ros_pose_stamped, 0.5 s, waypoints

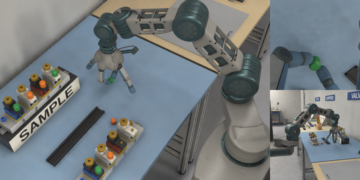R 612 15 67, 1 0 -100, -1 100 0, 16, tips 0 -18 156, 103 0 153, 0 17 157, -106 0 152. Base. Camera -19 742 1149, 37 -52 -77, -82 -57 0
pose: {position: {x: 0.6117, y: 0.0155, z: 0.0671}, orientation: {x: -0.004, y: 1.000, z: 0.001, w: 0.003}}
gripper: {position: 0.0157}
thumb: {thumb_x: 0.0000, thumb_y: -0.0180, thumb_z: 0.1564}
index: {index_x: 0.1035, index_y: 0.0000, index_z: 0.1532}
middle: {middle_x: 0.0000, middle_y: 0.0168, middle_z: 0.1567}
ring: {ring_x: -0.1064, ring_y: 0.0000, ring_z: 0.1515}
base: {forward: 0.0000, left: 0.0000, turn_left: 0.000}

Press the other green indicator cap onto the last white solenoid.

pose: {position: {x: 0.5131, y: 0.0848, z: 0.1064}, orientation: {x: -0.004, y: 1.000, z: 0.001, w: 0.000}}
gripper: {position: 0.0012}
thumb: {thumb_x: 0.0000, thumb_y: -0.0097, thumb_z: 0.1525}
index: {index_x: 0.0973, index_y: 0.0000, index_z: 0.1556}
middle: {middle_x: 0.0000, middle_y: 0.0033, middle_z: 0.1498}
ring: {ring_x: -0.1045, ring_y: 0.0000, ring_z: 0.1520}
base: {forward: 0.0001, left: 0.0000, turn_left: 0.000}
